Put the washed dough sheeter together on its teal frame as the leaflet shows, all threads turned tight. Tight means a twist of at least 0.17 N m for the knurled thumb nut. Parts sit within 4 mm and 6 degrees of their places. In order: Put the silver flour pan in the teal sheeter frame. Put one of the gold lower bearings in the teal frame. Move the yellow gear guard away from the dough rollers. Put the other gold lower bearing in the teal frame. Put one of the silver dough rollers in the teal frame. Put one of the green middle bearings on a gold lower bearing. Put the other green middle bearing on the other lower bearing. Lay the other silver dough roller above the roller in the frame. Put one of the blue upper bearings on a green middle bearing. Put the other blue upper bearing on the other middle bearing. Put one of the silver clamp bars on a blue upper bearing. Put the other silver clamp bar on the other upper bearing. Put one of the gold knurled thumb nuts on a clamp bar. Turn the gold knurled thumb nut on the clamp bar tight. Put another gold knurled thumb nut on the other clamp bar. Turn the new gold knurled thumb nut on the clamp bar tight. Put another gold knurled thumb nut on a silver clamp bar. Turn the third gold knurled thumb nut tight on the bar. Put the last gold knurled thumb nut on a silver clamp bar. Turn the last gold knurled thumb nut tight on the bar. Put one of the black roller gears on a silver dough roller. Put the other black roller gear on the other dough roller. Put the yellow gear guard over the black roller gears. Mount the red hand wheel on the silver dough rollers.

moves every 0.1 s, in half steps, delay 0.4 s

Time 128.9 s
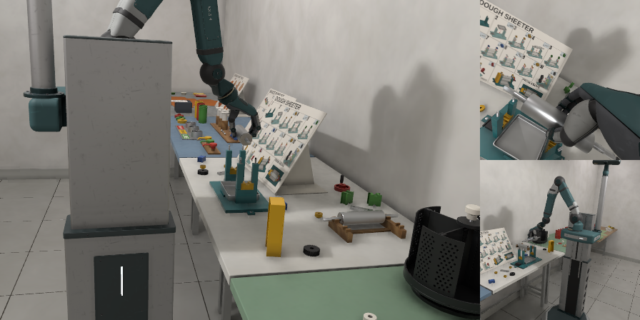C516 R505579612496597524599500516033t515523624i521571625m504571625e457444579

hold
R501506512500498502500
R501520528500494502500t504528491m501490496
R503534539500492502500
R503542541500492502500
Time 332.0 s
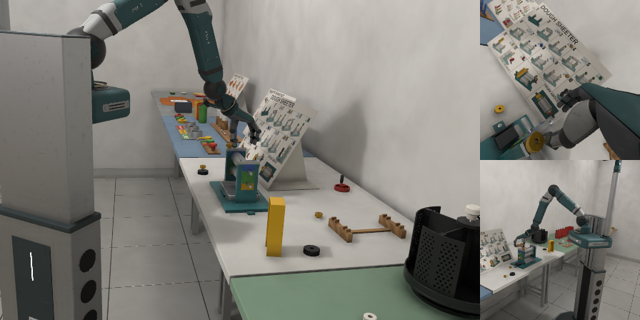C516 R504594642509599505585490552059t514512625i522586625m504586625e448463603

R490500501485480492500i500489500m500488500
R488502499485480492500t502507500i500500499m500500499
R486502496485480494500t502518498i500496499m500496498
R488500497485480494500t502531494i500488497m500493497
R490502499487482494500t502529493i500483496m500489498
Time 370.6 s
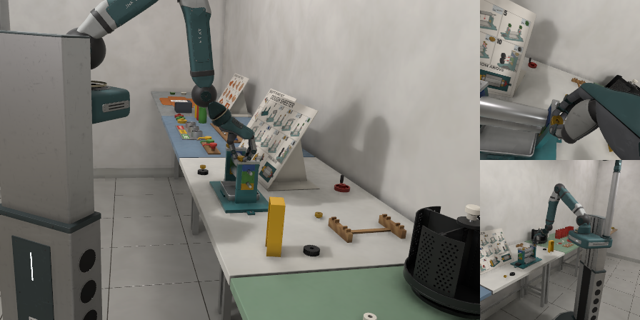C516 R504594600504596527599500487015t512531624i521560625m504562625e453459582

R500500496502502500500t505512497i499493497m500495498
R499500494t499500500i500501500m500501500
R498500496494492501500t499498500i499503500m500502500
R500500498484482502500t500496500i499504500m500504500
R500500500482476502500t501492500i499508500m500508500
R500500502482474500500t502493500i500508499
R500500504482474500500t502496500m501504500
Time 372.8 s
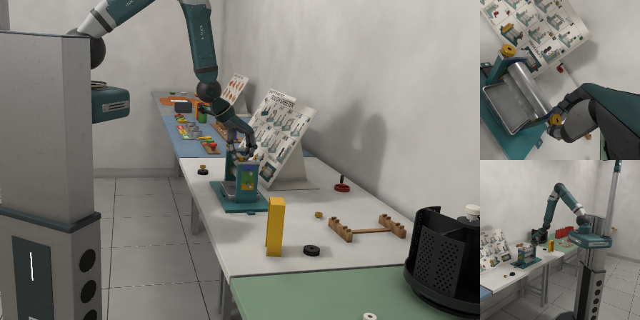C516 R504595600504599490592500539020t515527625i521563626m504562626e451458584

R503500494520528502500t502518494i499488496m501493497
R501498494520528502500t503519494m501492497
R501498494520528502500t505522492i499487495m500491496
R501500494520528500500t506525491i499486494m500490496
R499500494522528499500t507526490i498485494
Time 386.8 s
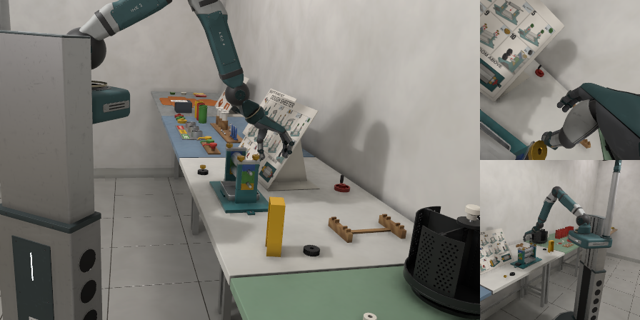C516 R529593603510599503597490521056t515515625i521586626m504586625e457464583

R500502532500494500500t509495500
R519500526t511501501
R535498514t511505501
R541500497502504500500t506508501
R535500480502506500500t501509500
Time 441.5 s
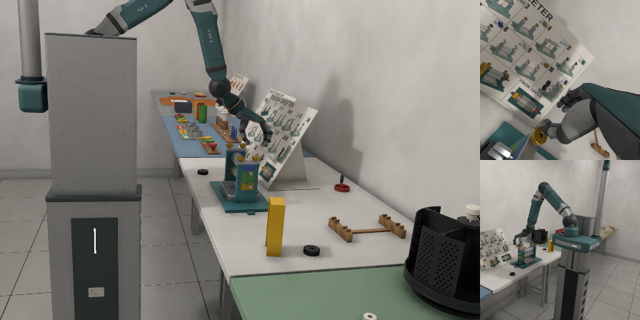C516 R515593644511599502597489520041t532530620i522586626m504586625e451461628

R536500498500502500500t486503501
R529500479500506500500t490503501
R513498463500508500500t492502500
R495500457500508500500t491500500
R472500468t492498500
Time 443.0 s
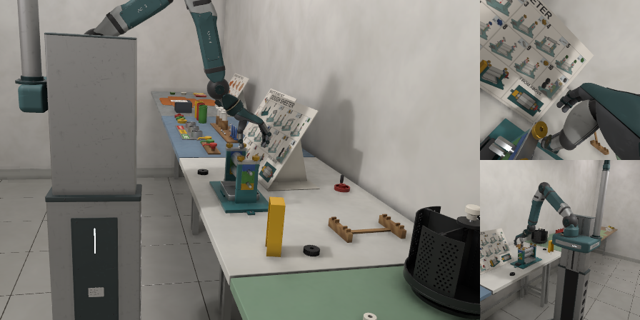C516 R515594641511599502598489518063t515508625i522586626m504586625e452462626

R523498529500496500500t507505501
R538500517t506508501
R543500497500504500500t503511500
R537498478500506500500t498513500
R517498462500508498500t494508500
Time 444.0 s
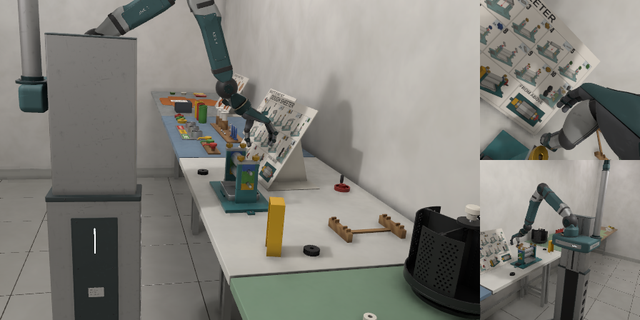C516 R521594644510599502598489519059t517512624i522586626m504586625e453463627

R489500539500492502500
R501500538500492502500t510495501
R518500530t514498502
R532500520t519503503
R544498499502506498500t521511502
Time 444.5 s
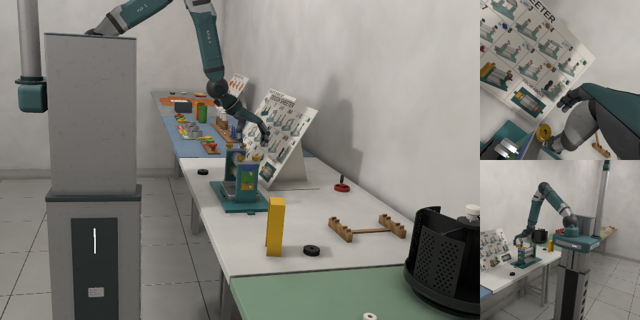C516 R513594645511599502597489521062t504509623i522586626m504586625e451461629

R549498480502508496500t523518502
R540496467502510496500t522524502
R527498463502510496500t516529501
R503500472502508496500t509533499
R484498482t503535498
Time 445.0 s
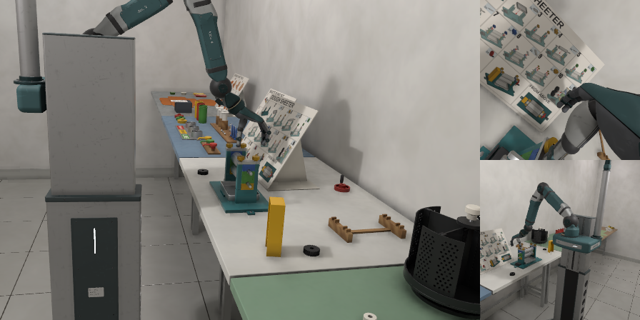C516 R516594648509600502597491523083t509488622i522586626m504586625e453463629

R482498500500500496500t500532497
R486498514498494498500t494511500i500495500m500494500
R492496515492488497500t491499501i500489500m500488500
R493498509488484499500t493494501i500489500m500488500
R489500505484480500500i500488500m500488500
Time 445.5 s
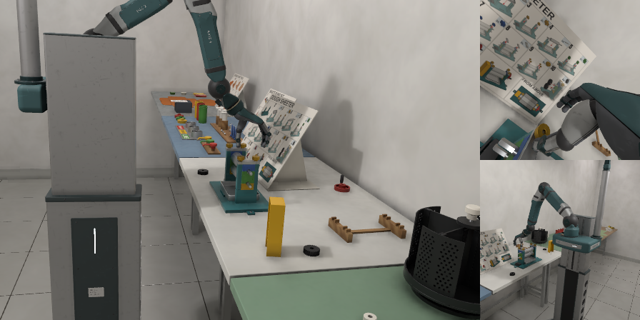C516 R513594642510600502598490519066t527505623i522586626m504586625e452461627

R490502503482480498500t498510500i499499499m500501499
R490502501484480498500t500521499i499496499m500501499
R490502503484482500500t500510500i500496500m500497500
R490502503486482498500t500511500i500496500m500496500
R492502503486482498500t499498500i500498500m500496500
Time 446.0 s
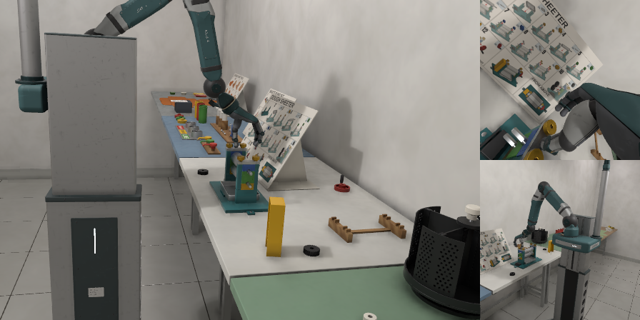C516 R510594645512599493594491534052t516505624i522572626m504571626e450460629

R492502501488484501500t500509499i500494499
R492500501488486499500t500504500i500496500m500496500
R492500501490486499500i500496500m500496500
R494500501492490499500t500503500i500497500m500496500
R496500502496494500500t500504500i500501500m500496500
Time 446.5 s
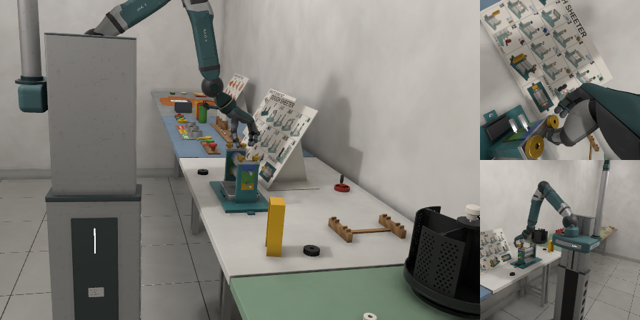C516 R507594645515597482586496551033t515521624i521568625m505569625e450460630

R498500502498496500500m500496500
Rt500504500m500496500
R500500500500500502500t500499500m499500500
R500500498503506504500t500508498i500495499m500498499
R500500498507512505500t501515495i500490497m500495497
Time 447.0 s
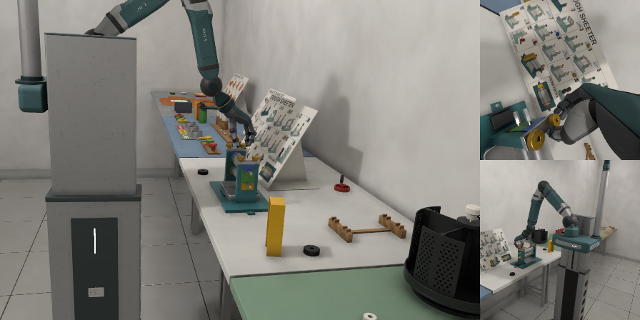C516 R506594645518595476581499559021t516528624i521565625m505564625e449459630

R502500498513520508500t501516495i500490497
R502498498517526510500t502516495i499489497m500494498
R502498498517528510500t502516495i499489497
R504498497517528508500t503517495i499488497m500494498
R502498496517528506500t505520493i499487495m501493497
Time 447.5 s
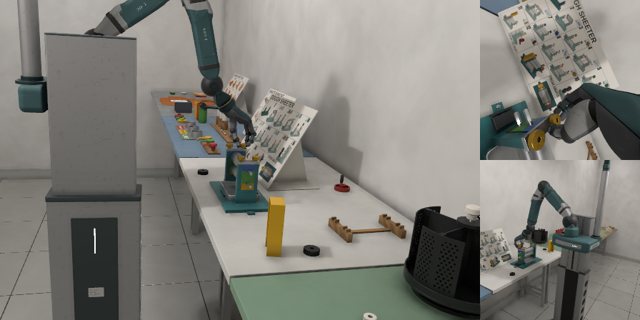C516 R506595645514597479584500554017t515531623i521564625m504562625e449459630

R503498494519528506500t506523492i499486495
R503498494520528504500t507526490i499484494m501492497
R501498494520528504500
R500498496520528502500t509526490i498485494
R500500496520528502500
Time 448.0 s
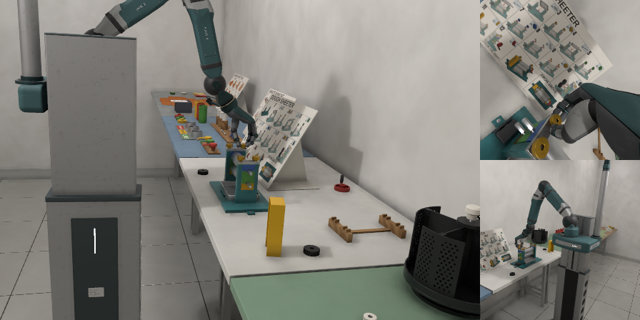C516 R506595645502600494595500530016t512531623i522562625m504561624e449459628

R501500494520528502500
R499500494520528500500t512526490
R499500494520528498500
R499500494520526498500
R498500496512518499500t514526490
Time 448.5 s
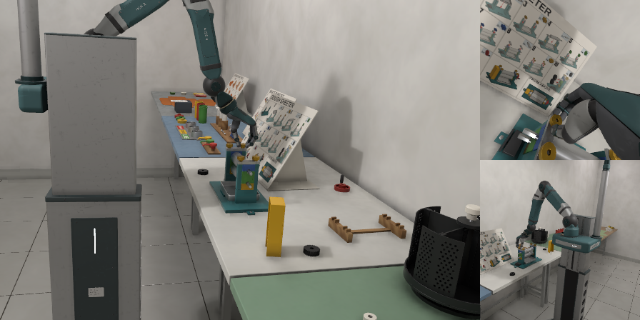C516 R506594644500599513600500504015t510532623i522561624m505561624e450459627

hold
R500500498t516526490
hold
Rt512520493i499489496m500493497
Rt504507498i499496499m500498499
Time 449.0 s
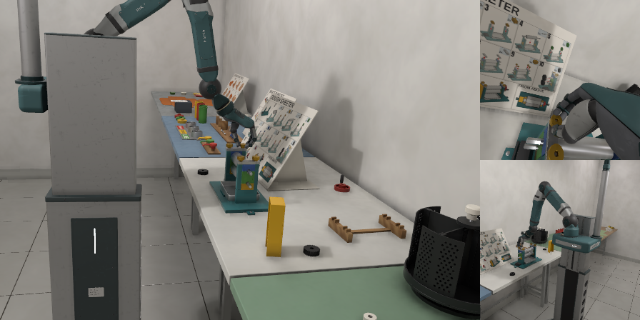C516 R506594644504596527599500484015t509532623i521562624m505562625e451460626

Rt499499500i500501500m500501500
Rt500497500i500503500m500503500
Rt500495500i500505500m500505500
Rt504492500i500508500m500508500
Rt505494501i500506501m500506501
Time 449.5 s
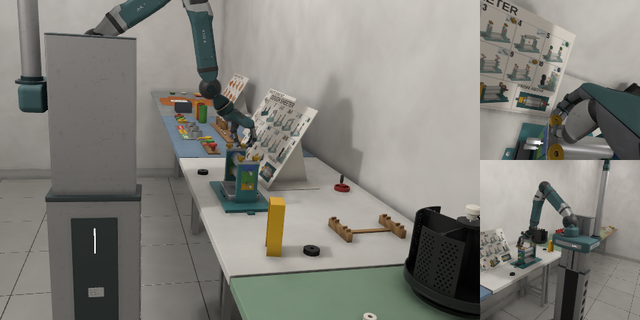C516 R506594644504596527599500484016t509531623i521562625m505562625e451460626

hold
R500500500498498500500t503499501m499501500
R500500502492488501500
R502500504484478502500
R502498504480474500500
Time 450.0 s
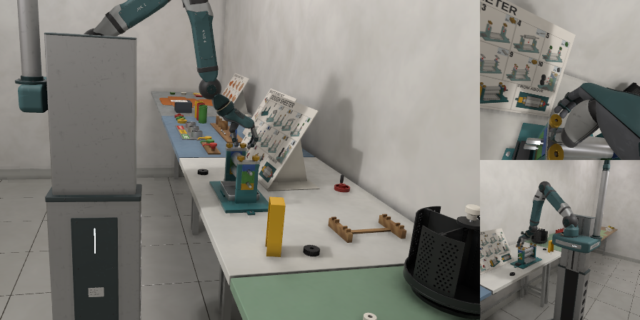C516 R506594644504596527599500484033t513523624i522571625m505571625e451460626

R502498504480474500500
R500498504480474500500
R500500504480474500500
R500500504482474498500
R500500504482472496500
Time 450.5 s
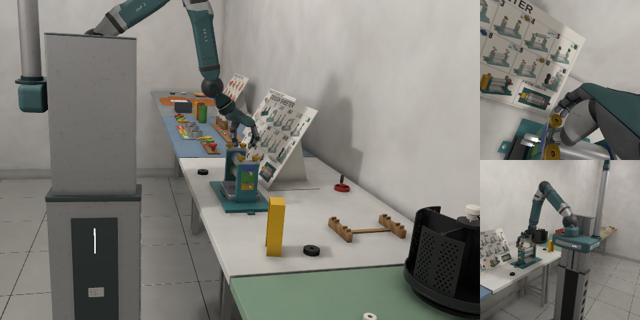C516 R506594644500599515600500500034t514522624i522571626m504571625e450459627

R500500504482472496500
R498500504482474496500
R498500504483474494500
R498500504483472492500t501506500i499494500m500496501
R498502504483472492500
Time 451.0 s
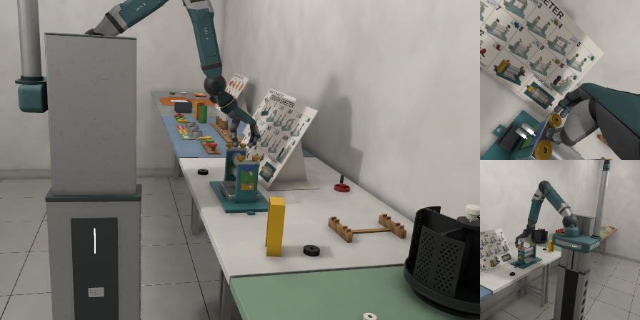C516 R506594644501600497597500525034t515522624i522571626m504571625e449459628

R498502504483476492500t500505500i500493500m500495500
R498500502491484495500t500505500i500493500m500494500
R498500502496494498500t500504500i500493500m500494500
R500500500504504500500t500499500i500498499m500494500
R500500498507512505500m500494500
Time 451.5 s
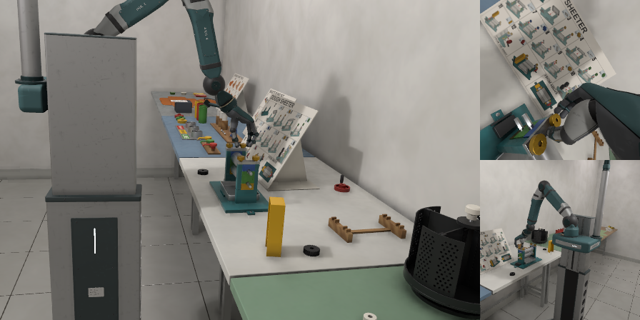C516 R506595644510598482587500549025t515527624i521566626m504568626e449459630

R500500496513520508500t500508498i500491498m500498499
R500498496519528508500t502519495i499484496m501495497
R500498496519530508500t503528490i498478492m501492495
R500498496519530508500t504529489i498477491m501490495
R501498494519530506500t505528489
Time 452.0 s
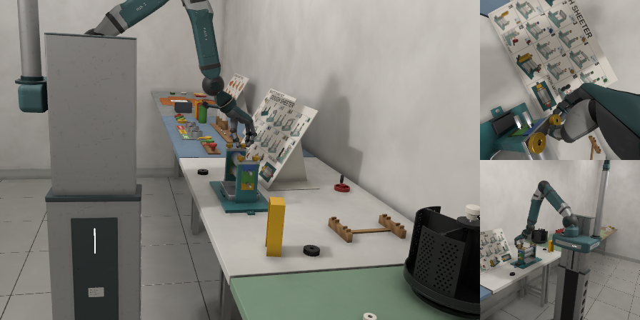C516 R506595645510598483588500548020t515528625i521564626m504561626e449459629

R501498492520530504500
R501498492520530504500t508528489i499479491
R501498492522532503500
R499498492522532501500
R499498492522530501500t511528489
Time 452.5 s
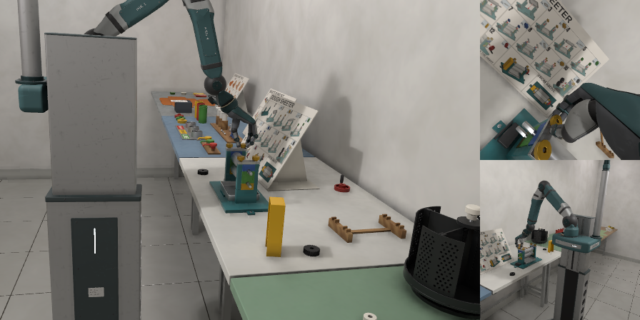C516 R506595645500600500597500523015t511531624i521560626m504561625e449459628

R499500492522530499500
R499500492522528499500t513527489
R501498494514518500500
Rt516527489i494481491m500488495
hold
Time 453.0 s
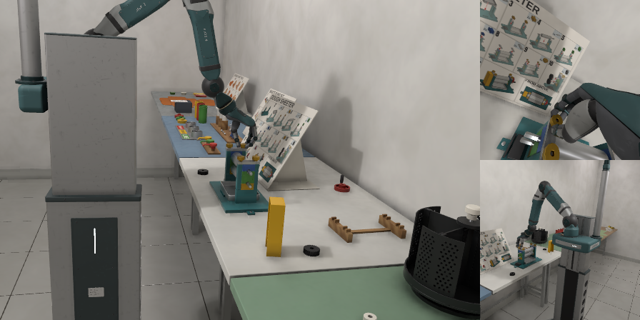C516 R506595645501598520600500494013t509532623i526558626m505562625e450460627

Rt518527489i495480491
hold
Rt518529488m500490496
R498500496
Rt519529488
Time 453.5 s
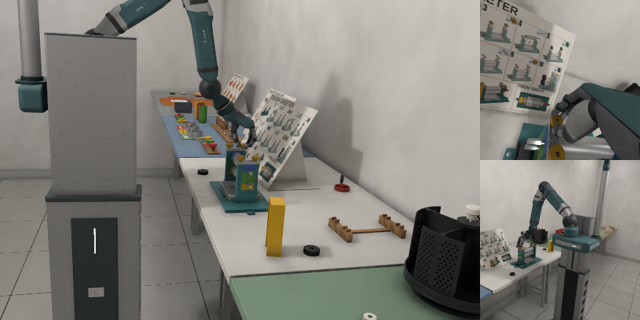C516 R506594644504596527599500484014t508532623i522560626m504561625e451460626

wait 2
Rt510515496i498488496m500495499
Rt499500500i500499500m501500500
Rt499498500i500502500m500502500
Rt500496500i500504500m500504500
Rt503491500i500511499m500509500
Rt505492500i499511499m500510500
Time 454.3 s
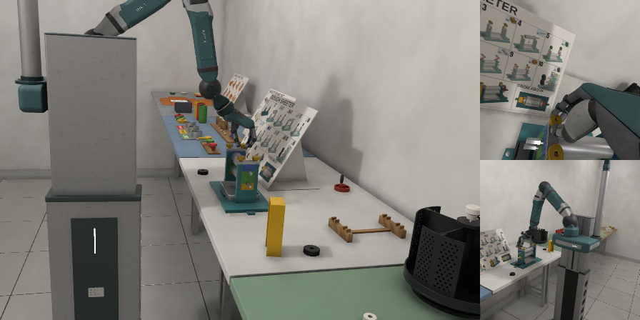C516 R506594644504596527599500484016t510531624i523561626m504562625e451460626

Rt504496500i498506499m500505500
Ri498501500
R500500500496494500500t502501500i499498500
R500498502488484501500
R502498504482476502500
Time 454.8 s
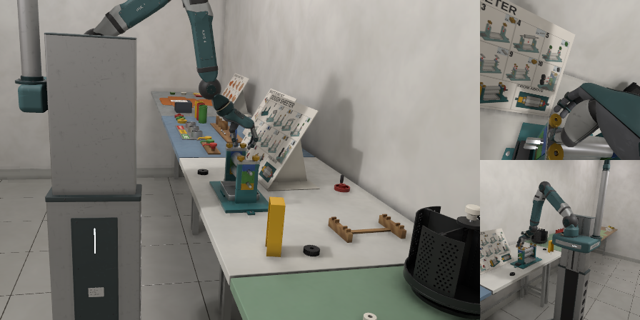C516 R506594644504596527599500483035t513522624i522573625m504572625e451460626

R502498504480474502500
R502500504482476500500
R500500504482476500500
R500500504482474498500
R500498504482474498500
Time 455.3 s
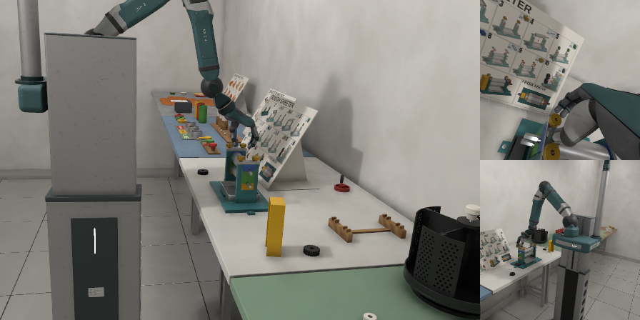C516 R506594644500599516600500499033t515523624i521571625m504571625e450459627

R500500504482474498500
R500500504484476496500
R498500504485476494500t500503501i500495500m500495500
R498500504483474494500
R498500502487480494500t500504500i500495500m500495500
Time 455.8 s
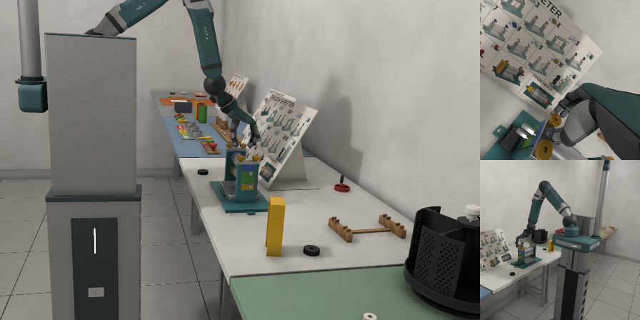C516 R506594644500600499597500523033t515523624i521571625m504571625e449459628

R500500502494490497500t500506500i500495500m500495500
R500500500500500500500t500506500i500499500m500495500
R500500500506508503500t500505500m500495500
R500500498509516505500t500500499m500495500
R500500496515522506500t500502499i500497499m500499499
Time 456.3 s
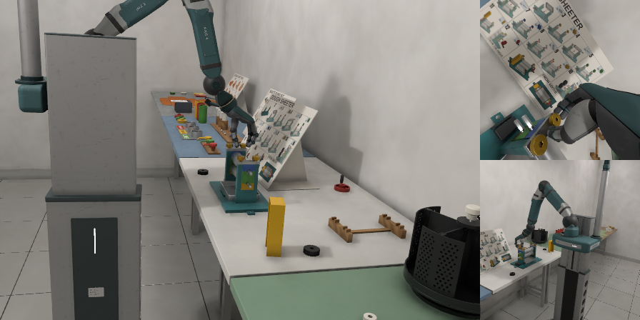C516 R506594644506599487591500541023t515527625i521566626m504565625e449459629

R500500496518528504500t501513496i499490497m500497498
R500500496520528504500t503523493i499485495m501494497
R500500496520528504500t503521494i499486496
R500498496520528502500
R500498496520528502500t505520493i499486496m500493497
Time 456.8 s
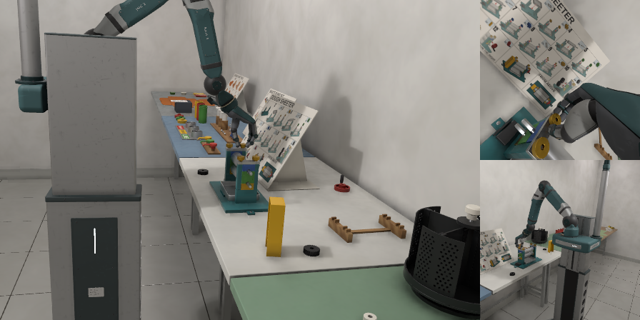C516 R506595644501600497597500525017t514531624i521565625m504561625e449459628

R500500496520528500500t506523492i499485495m500492497
R501500494520528498500t508526490i499483494m500491496
R499500494522528499500t509527489i499483493m500490496
R500500496518522498500t510527489
R500500496t511527489
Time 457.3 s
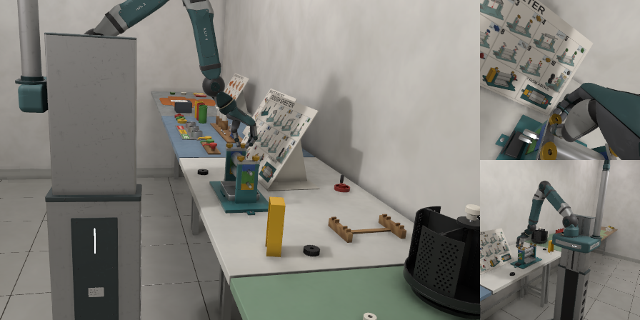C516 R506594644500599516600500499015t511532624i521563625m504561625e450459627

R500500498502504500500t512527489
hold
Rt513526489
Rt507514496i499491497m501495498
Rt499500500i500499500m500500501
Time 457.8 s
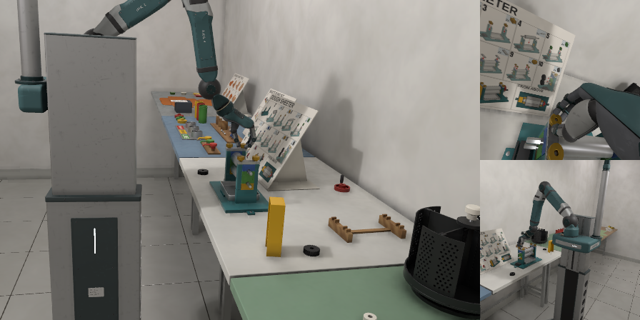C516 R506594644504596527599500484014t510533623i522562625m503561625e451460626

Rt500498500i500502500m500502500
Rt500497500i500504500m500504500
Rt502491500i500509500m500509500
Rt505491500i499508500m500508500
Rt505494500i499503500
Ri499500500m501501500
R500500500494492499500t502500501
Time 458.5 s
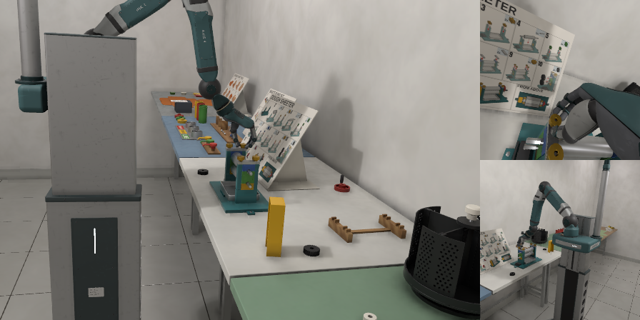C516 R506594644505596527599500483024t509528624i523567625m503566625e451460626

R502500502486480500500
R502498504480474502500
R502498504478470501500
R500498504478470499500
R500500504480470500500
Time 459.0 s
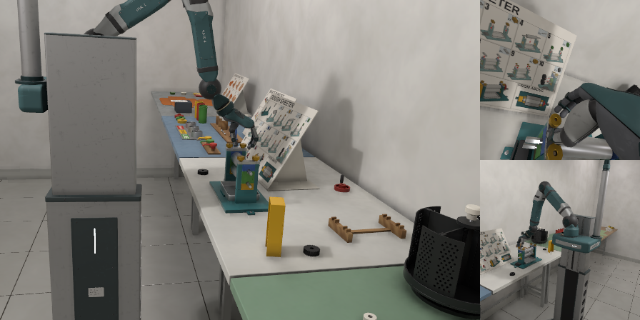C516 R506595644503597523599499490034t515522625i522571625m504571625e451460626

R500500504480470498500
R500500504480470496500
R499500506480472496500
R497500506480472496500
R498500504481470494500
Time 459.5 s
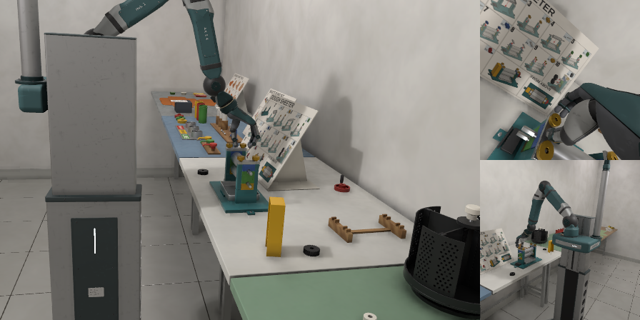C516 R506594644500600502598500518033t515522625i521571625m504571625e449459628

R498500504481470492500
R496502503481470490500t500506500i500495500m500495500
R496502503481470488500
R496502502485478490500t500506500i500495500m500495500
R498500502493488495500t500506500i500495500m500495500
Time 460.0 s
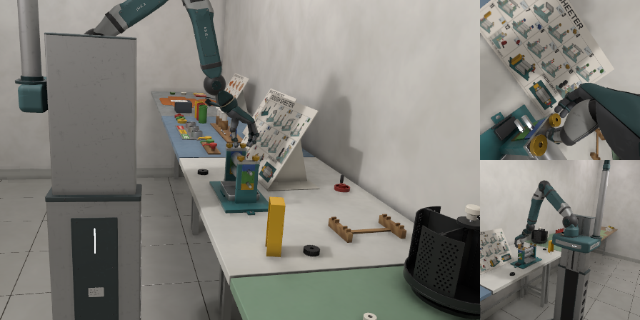C516 R506594644508598484589500545033t515522625i521571625m504571625e449459629

R500500500500500500500t500505500i500497500m500495500
R502500500506508503500t500501500i499500500m500494500
R502498498509516507500t501507498i499495499m500498499
R502498496515522510500t502518494i499488496m500495497
R502500496517526510500t502523492i499485495m500494496
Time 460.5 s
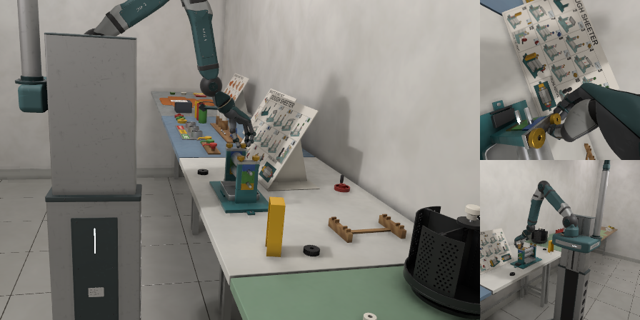C516 R506595644517596476581500559020t515530625i522565626m504564626e449459630

R502498496519528508500t502521492
R502498496519528508500t503522492i499485495m500493497
R503498494517528506500t505524491i499483494m501492497
R503498494518528504500t506527490i499482494m501491497
R503498494518528504500t507528489i499481493
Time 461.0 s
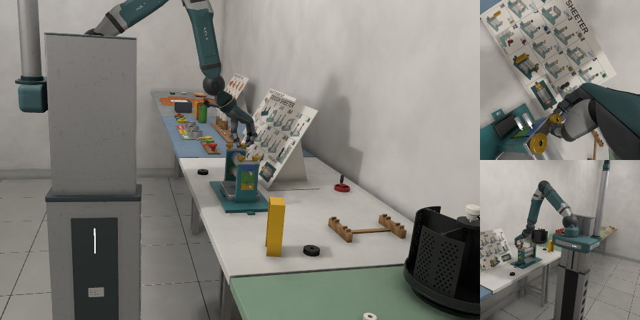C516 R506595644506599487591500541016t513532624i521564625m504562625e449459629

R503498492518528504500t509528488
R501498492518528502500
R501498492520528502500
R501498492520528500500t511528489m500491496
R501498494516522500500
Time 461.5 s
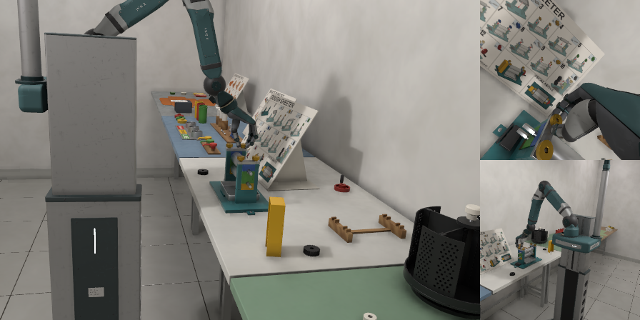C516 R506595645499600504599500516014t510533624i523562625m504562625e450459628

Rt513528489
hold
Rt514528489
hold
Rt508514496i498490497m500496499
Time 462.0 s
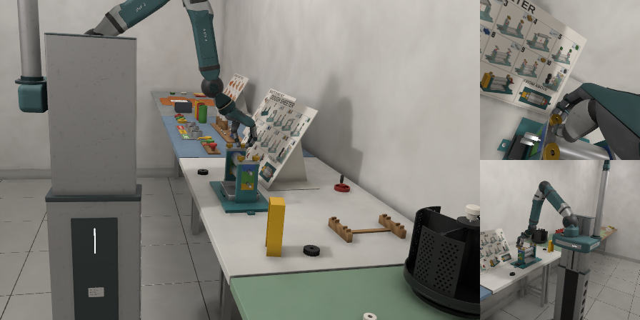C516 R506595644501598518600500496013t509533623i523562625m504561624e450460627

Rt499500500i500499500m500500501
Rt500498500i500502500m500502500
Rt500496500i500504500m500504500
Rt503491500i500509500m500509500
Rt505491500i499507500m500507500
Rt505494500
Rt503499500i498500499
R500500500496494500500i499500500
R500500502488482501500t501501500i499500500
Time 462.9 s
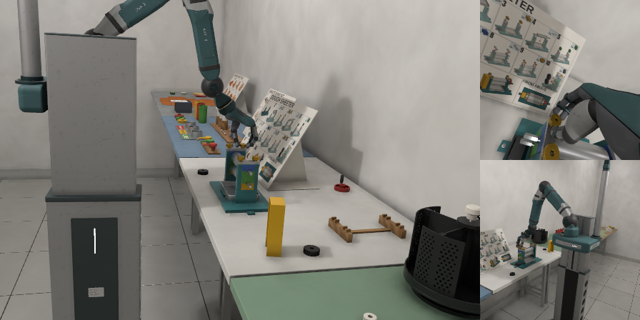C516 R506594644501598518600500496028t510526624i523569626m504568625e450460627

R500500504482474500500
R500500504480472500500
R500500504480472498500
R500500504482472496500
R500500504482472496500
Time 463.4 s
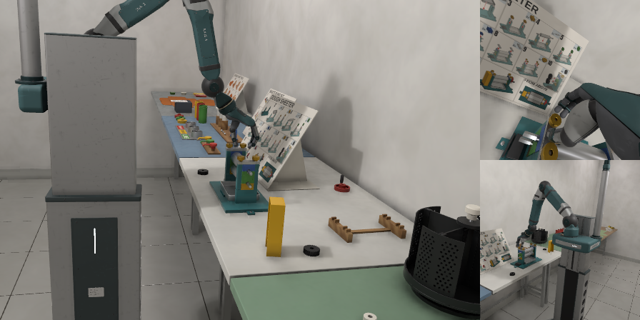C516 R506594644500599512600500504033t514523624i521571625m504570625e450459627

R498500504483472494500
R498500504483472494500t501504501i500495500m500496501
R498500504483472494500
R498500504487478494500t500504500i500495500m500495500
R498500502493488495500t500505500i500495500m500494500
